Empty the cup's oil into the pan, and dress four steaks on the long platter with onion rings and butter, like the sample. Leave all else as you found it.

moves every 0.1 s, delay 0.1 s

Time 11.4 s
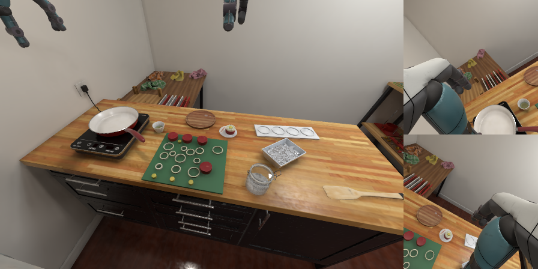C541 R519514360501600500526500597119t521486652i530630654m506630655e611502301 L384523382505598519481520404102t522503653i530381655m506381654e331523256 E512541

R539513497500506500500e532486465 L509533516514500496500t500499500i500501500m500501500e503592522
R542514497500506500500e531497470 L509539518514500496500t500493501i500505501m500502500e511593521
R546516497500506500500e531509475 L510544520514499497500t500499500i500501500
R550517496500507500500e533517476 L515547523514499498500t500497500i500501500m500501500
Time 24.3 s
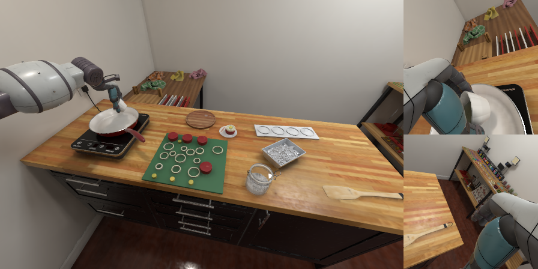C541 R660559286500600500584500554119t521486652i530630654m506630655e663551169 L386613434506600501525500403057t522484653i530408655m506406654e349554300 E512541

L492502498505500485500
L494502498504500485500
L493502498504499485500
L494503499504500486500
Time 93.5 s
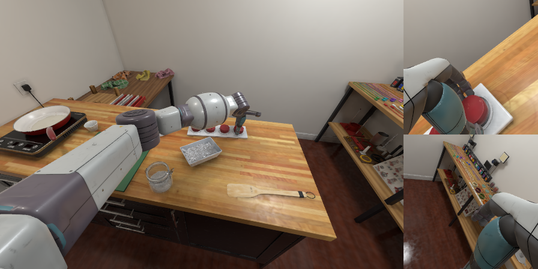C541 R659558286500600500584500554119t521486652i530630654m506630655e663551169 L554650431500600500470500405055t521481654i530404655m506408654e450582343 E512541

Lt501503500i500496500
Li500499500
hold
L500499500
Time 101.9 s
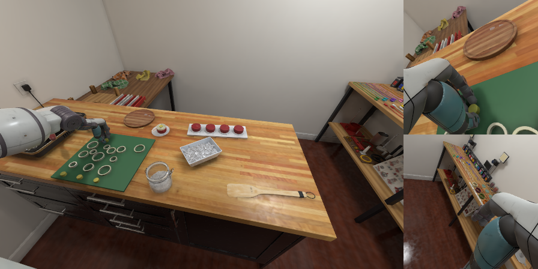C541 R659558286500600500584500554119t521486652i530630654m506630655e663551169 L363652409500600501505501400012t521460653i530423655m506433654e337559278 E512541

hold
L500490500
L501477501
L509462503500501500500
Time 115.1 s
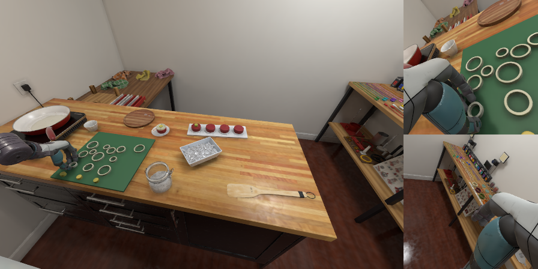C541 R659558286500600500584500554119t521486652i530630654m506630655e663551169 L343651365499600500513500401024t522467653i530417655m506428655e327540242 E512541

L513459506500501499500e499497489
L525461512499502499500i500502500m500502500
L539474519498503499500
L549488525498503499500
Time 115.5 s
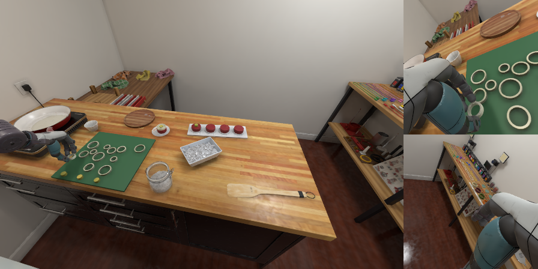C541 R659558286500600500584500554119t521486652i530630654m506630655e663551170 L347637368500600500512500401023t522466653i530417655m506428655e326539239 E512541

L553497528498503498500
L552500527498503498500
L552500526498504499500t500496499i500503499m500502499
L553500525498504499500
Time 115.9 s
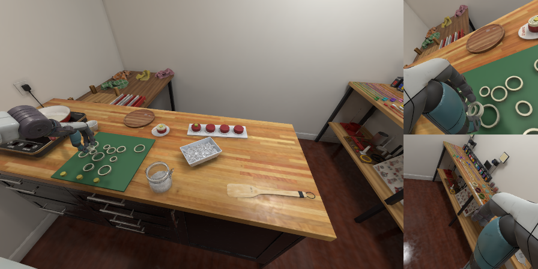C541 R659558286500600499584500554119t521486652i530630654m506630655e663551169 L368634378502600497508497400023t522466653i530417655m505429655e328544251 E512541

L553500525498504499500
L553500526498503499500
L553500527498503499500
L553501526498503498500e519516544
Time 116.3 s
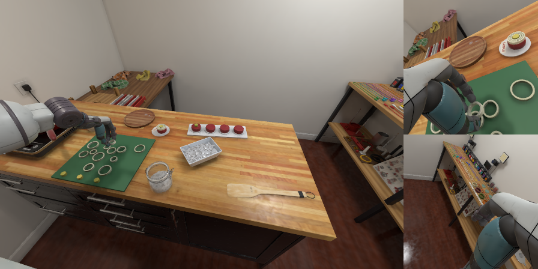C541 R659558286500600500584500554119t521486652i530630654m506630655e663551169 L389634388503600494503494400022t522466653i530418654m505429655e332552268 E512541

L553500526499504498500
L552499526499504499500
L553500525498503499500
L553500526498503499500
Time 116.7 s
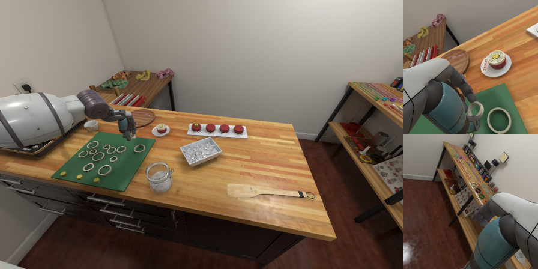C541 R659558286500600499584500554119t521486652i530630654m506630655e663551169 L411634399505600491497492400022t522466653i530418654m505429655e340559285 E512541

L553500526498503499500
L553501526499504499500
L552500526499504499500e533509539
L552500526499503498500e535507538
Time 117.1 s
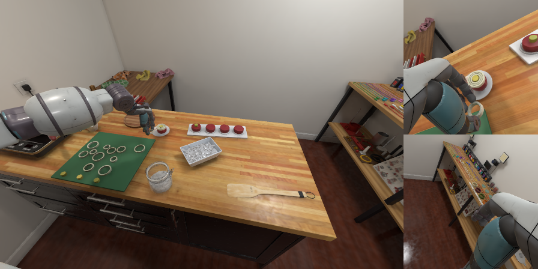C541 R659558286500600499584500554119t521486652i530630654m506630655e663551169 L432635409506599488493488401022t522466653i530418654m505429655e352565302 E512541

L553499526498503498500e538507537
L553500525498503499500e540508536
L553500526499504499500e542507534
L552501525499504499500e544507532
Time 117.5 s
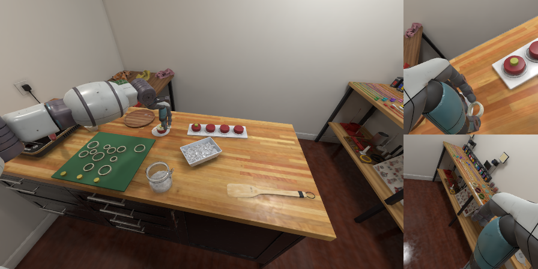C541 R659558286500600499584500554119t521486652i530630654m506630655e663551169 L456634421507598484487485402022t522466653i530418654m505429655e372569321 E512541

L553499526499503498500e546505531
L553500525499503499500
L552501525499503499500
L545502522499503499500
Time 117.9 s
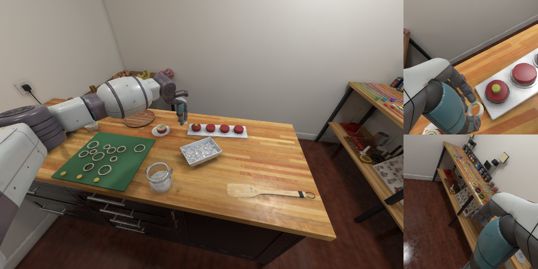C541 R659558286500600499584500554119t521486652i530630654m506630655e663551169 L477635431508598481482483403022t522466653i530418654m505429655e392571333 E512541

L532509516
L518516508500501500500
L506515503
L500510501
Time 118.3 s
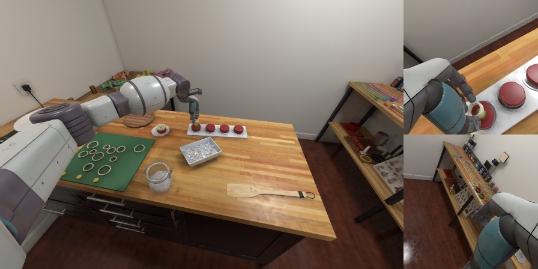C541 R659558286500600499584500554119t521486652i530630654m506630655e662551169 L489638437508598479480481404022t522466653i530418654m505429655e401573337 E512541

hold
hold
hold
hold
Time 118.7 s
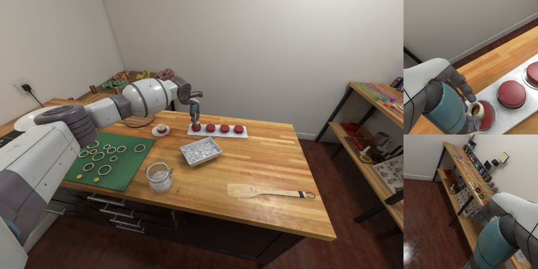C541 R659558286500600500584500554119t521486652i530630654m506630655e663551169 L489640437508598480480482404022t522466653i530418654m505429655e403575337 E512541

hold
hold
L498500500
L497500500
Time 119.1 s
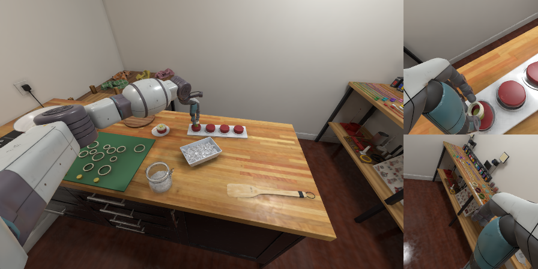C541 R659558286500600500584500554119t521486652i530630654m506630655e663551169 L489640437508598480480482404022t522466653i530418654m505429655e402575337 E512541

hold
L499500499
hold
hold
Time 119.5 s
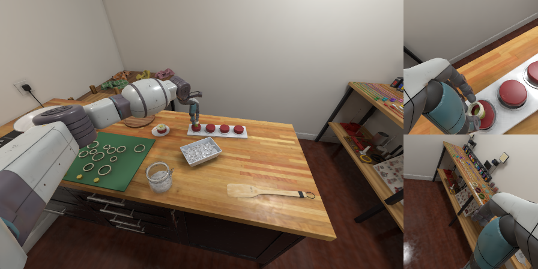C541 R659558286500600500584500554119t521486652i530630654m506630655e663551169 L488640437508598480480482404022t522466653i530418654m505429655e402575337 E512541

hold
L499501500
L499503500
L500503500
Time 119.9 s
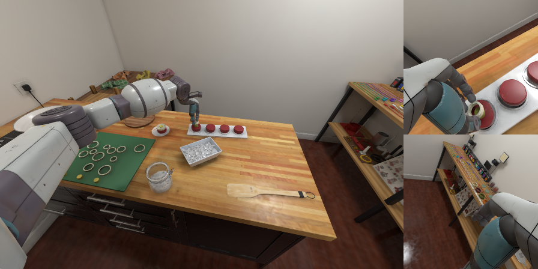C541 R659558286500600500584500554119t521486652i530630654m506630655e663551169 L488640437508598480480482404022t522466653i530418654m505429655e402575337 E512541

L501503499
hold
L501502497501500500500
L501501497504500501500e494497498
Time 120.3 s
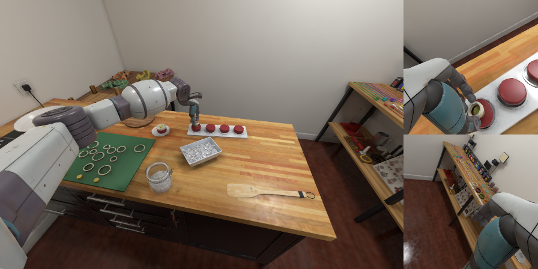C541 R659558286500600500584500554119t521486652i530630654m506630655e663551169 L488642437508598480480482404022t522466653i530418654m505429655e402575336 E512541

L501501496506500502500
L501500497507500503500
L502503496507500503500
L503504496508500504500
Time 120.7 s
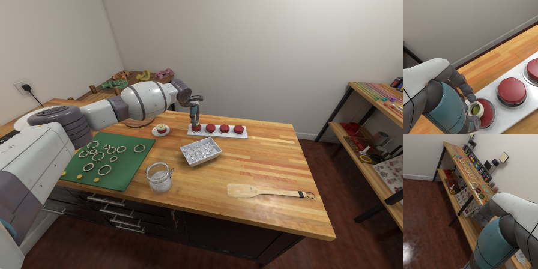C541 R659558286500600500584500554119t521486652i530630654m506630655e663551169 L489642436505599488480489403022t522466653i530418654m505429655e399575335 E512541

L502503497509500504500
L500503499507500503500
L499504501505500502500
L499503502
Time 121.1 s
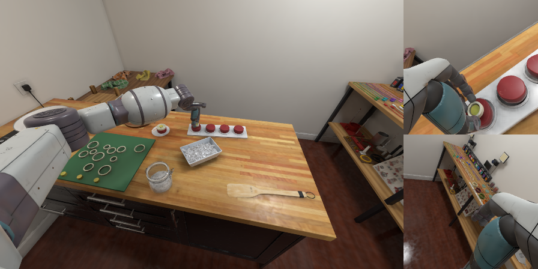C541 R659558286500600500584500554119t521486652i530630654m506630655e663551169 L489643435501600498480498402022t522466653i530418654m505429655e397576334 E512541

hold
hold
L500501500
hold
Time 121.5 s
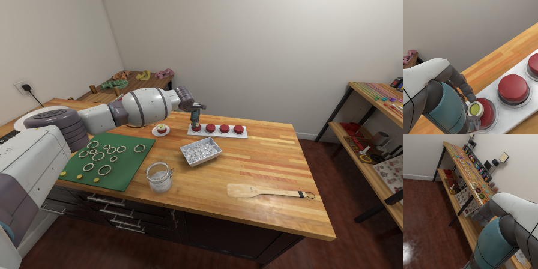C541 R659558286500600500584500554119t521486652i530630654m506630655e663551169 L489644436500600500480500402022t522466653i530418654m505429655e397576334 E512541

hold
hold
Lt500498500i500501500m500501500
L500501500t500501500i500501500m500501500
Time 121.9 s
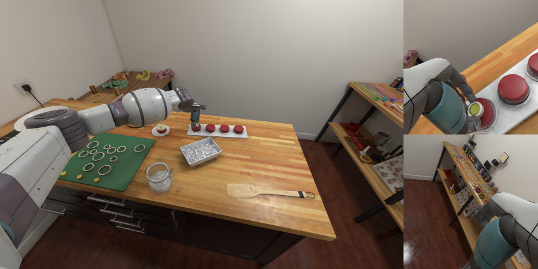C541 R659558286500600500584500554119t521486652i530630654m506630655e663551169 L489644436500600500480500402022t522466653i530418654m505429655e397576334 E512541

Li500499500m500499500
hold
Lt500501500i500498500m500498500
L500498500i500498500m500498500
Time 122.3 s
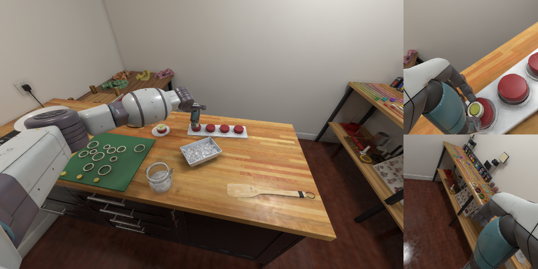C541 R659558286500600500584500554119t521486652i530630654m506630655e663551169 L489645436500600500480500402024t521467653i530417654m505428655e397576334 E512541

L500489500t500505500i500495500m500495500
L497479498500499500500t500508500i500492500m500488500
L485474491500497500500t500510500i500491500m500486500e482486495
L471477483500494501500t500506500m500486500e470486489
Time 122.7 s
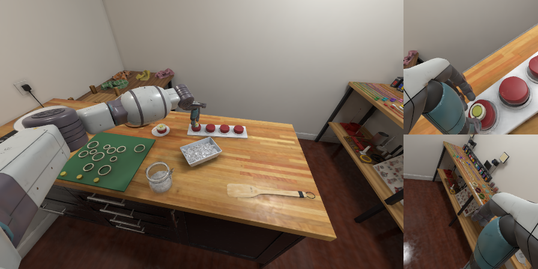C541 R659558286500600500584500554119t521486652i530630654m506630655e663551169 L488639435500600500481500402038t521473653i530410655m505420655e394573333 E512541

L458486476500492501500t500502500i500498500e461490482
L453495472499491500500t500499500i500501500e458495476
L450500471499490500500i500502500e458496473
L450500472499490500500e460495472
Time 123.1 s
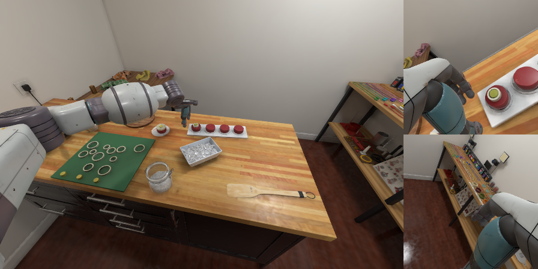C541 R659558286500600500584500554119t521486652i530630654m506630655e663551169 L474634427500600501491501400049t521477653i530407655m505409655e381571327 E512541

L451502471499490500500e462495471
L451500471499490500500e463494470
L451500471499490500500e465493469
L451501471499490500500e466492468
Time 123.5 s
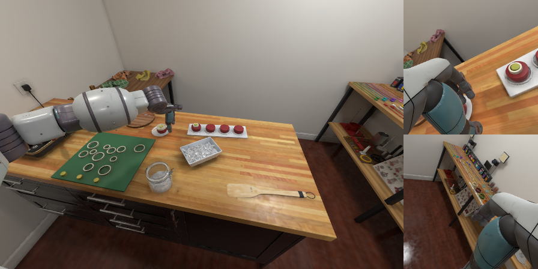C541 R659558286500600500584500554119t521486652i530630654m506630655e663551169 L454634415500600501505501400047t521476653i530408655m505409655e365569315 E512541

L451499472500490500500
L451500472500490501500
L451500472499490501500
L451500471499490500500
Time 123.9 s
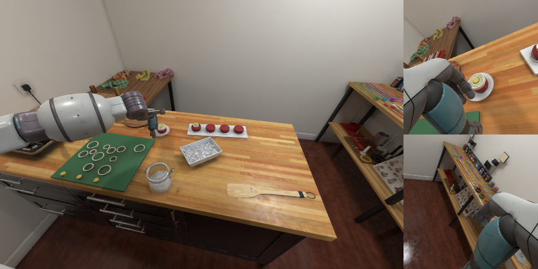C541 R659558286500600500584500554119t521486652i530630654m506630655e663551169 L434634403500600501519501402047t521476653i530408655m505409655e352565301 E512541

L451500471499490500500
L451501471499490500500
L452500472499490500500
L451500471500490501500
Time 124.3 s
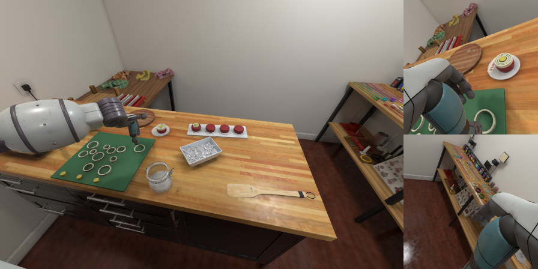C541 R659558286500600500584500554119t521486652i530630654m506630655e663551169 L415634391500600500532500405047t521476653i530408655m505409655e341561286 E512541

L451500471500490501500
L452500471499490500500
L452500472499490500500
L451500472500490500500
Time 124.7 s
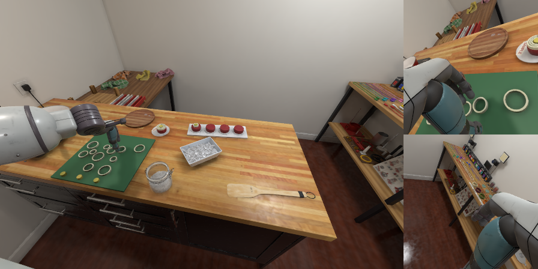C541 R659558286500600500584500554119t521486652i530630654m506630655e663551169 L393634378500600500547500412047t521476653i530408655m505409655e332552266 E512541

L451500471500489500500
L452501471500490500500
L455507473499491501500
L461514477499492501500e495490475
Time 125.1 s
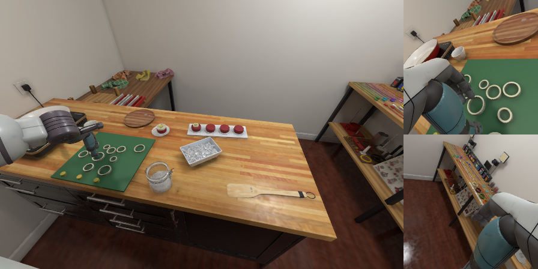C541 R659558286500600500584500554119t521486652i530630654m506630655e663551169 L375634368500600501558500418047t521476653i530408655m505409655e328546254 E512541

L475520486499495500500
L488521494500497500500
L497515499
L500506501
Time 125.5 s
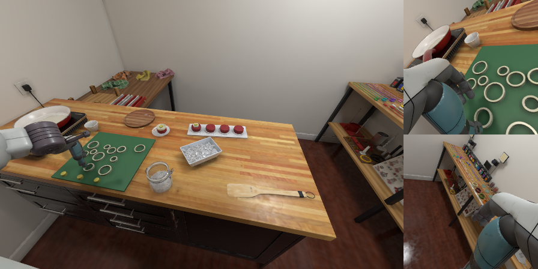C541 R659558286500600500584500554119t521486652i530630654m506630655e663551169 L364641362500600500564500423047t521476653i530408655m505409655e327543248 E512541

hold
hold
hold
hold
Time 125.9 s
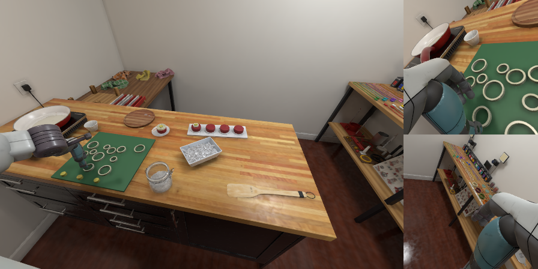C541 R659558286500600500584500554119t521486652i530630654m506630655e663551169 L364643362500600500564500424047t521476653i530408655m505409655e327544248 E512541

L500508500
L500516499
L500520499
L499518500
